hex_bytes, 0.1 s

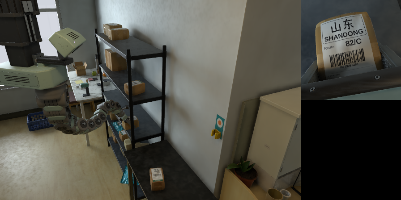R -172 1021 1614, 52 82 25, 43 0 -90, 89. Base. Camera 1145, 0 44 90, 100 1 0

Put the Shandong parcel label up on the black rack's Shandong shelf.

85C7EA8847ED7F480E3DA800800800
